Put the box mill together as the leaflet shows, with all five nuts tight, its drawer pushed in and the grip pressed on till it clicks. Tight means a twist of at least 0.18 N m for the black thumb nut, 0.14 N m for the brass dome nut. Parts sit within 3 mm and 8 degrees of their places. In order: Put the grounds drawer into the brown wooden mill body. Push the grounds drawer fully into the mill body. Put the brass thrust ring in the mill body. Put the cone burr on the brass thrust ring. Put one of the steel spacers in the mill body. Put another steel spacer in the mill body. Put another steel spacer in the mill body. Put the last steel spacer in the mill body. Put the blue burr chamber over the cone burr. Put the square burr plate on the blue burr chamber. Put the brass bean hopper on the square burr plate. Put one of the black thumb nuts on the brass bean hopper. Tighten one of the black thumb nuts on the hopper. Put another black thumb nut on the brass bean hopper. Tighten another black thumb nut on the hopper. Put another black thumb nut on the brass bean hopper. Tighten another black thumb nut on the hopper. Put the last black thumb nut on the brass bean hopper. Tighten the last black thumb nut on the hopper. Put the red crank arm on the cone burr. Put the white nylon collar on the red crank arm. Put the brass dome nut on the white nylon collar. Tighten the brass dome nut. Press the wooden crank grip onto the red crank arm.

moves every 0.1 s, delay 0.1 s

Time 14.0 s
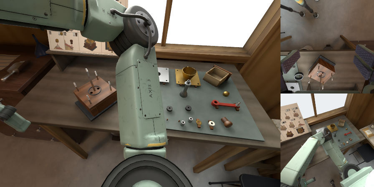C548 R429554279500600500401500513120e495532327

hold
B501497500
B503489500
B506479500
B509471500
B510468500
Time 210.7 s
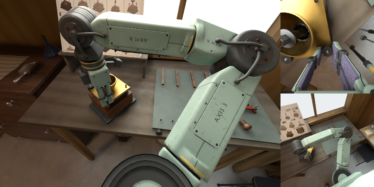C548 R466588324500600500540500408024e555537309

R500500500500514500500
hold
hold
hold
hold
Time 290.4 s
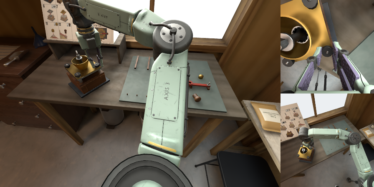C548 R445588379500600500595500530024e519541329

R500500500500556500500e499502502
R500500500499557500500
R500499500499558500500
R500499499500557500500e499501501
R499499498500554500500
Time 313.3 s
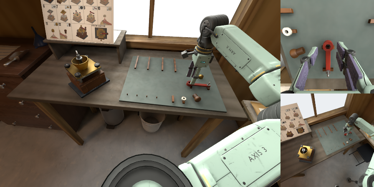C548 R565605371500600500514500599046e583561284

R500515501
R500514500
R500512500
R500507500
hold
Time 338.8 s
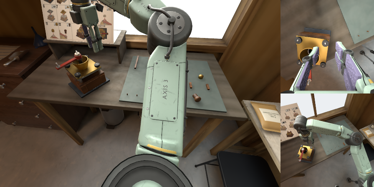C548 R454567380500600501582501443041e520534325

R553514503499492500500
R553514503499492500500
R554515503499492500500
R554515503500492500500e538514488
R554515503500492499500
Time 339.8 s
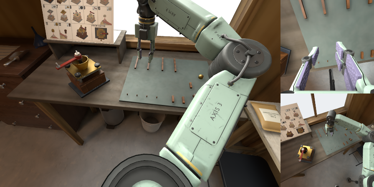C548 R510583383499600500595501469041e559546311

R553514503500492499500
R554514502500492499500
R553514503500492499500
R554515503500492500500
R554515503500492500500
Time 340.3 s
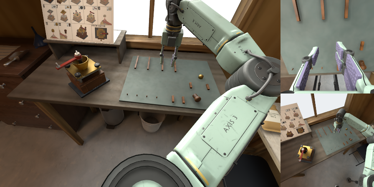C548 R539590385500600500599500484041e569552303

R554515503500493500500
R553514503501493499500
R553514502501492499500
R553514502500492499500
R555515503500492499500
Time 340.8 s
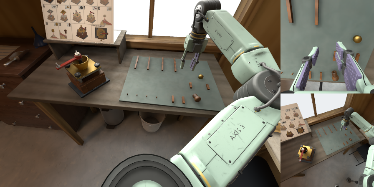C548 R567598386500600500600500498041e574557298

R553516503500492500500
R544518502500493499500
R532519502501495499500
R517513502
hold
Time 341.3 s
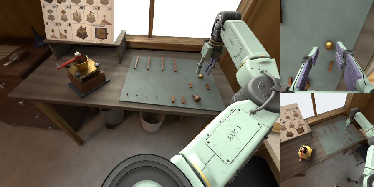C548 R587607387500600500600500508041e574562299

R500499500
hold
R500501500
R500505501
R499509501
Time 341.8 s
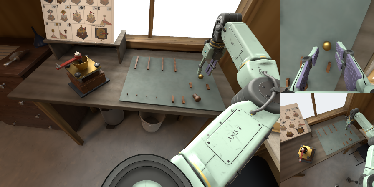C548 R587607387500600500600500508041e575562299

R499513500
R500515500
R500515500
R500512500
R500507500
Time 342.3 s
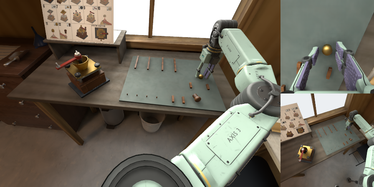C548 R587614387500600500600500508041e576565298

hold
hold
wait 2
R500500500499500500460
hold
hold
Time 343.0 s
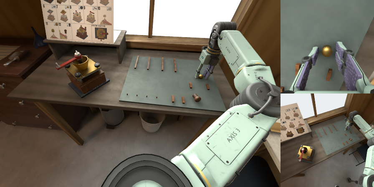C548 R587615387500600500600500508038e575565299

hold
hold
hold
hold
hold
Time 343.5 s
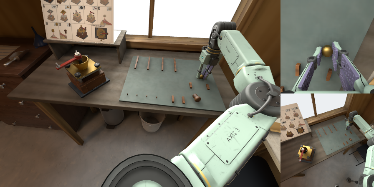C548 R587615387500600500600500508024e575565299

hold
hold
R484489499500494500500
R468478498500488500500
R455475498500484500500e499492499
R451479497500483501500
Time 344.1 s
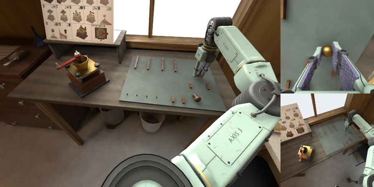C548 R576608387501600500598499522023e576563298

R447482497500481501500
R446481497500481500500e494484504
R447482497499481500500e490479507
R446482497499481501500e489482508
R447482497499481501500
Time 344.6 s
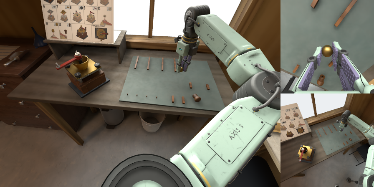C548 R548599385501600500584499554023e572555300

R447481497500481500500
R448482497500481500500
R446482497500481501500
R447482497499481501500
R447482497499481500500
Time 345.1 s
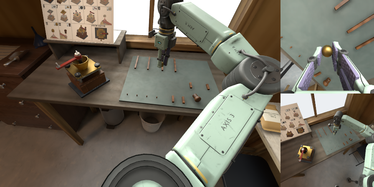C548 R520589383500600500561500579023e564550307

R447482498500481500500
R447482497500482500500
R447482497500481501500
R447482497500481501500
R447482497500481500500
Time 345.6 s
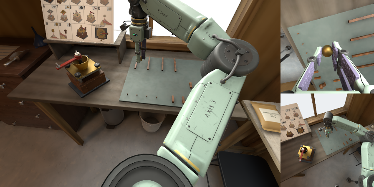C548 R492580382500600500531500595023e549545318

R448482497500482500500
R447482498500482500500
R447482497500481500500
R448482497500481500500
R447482497501481501500
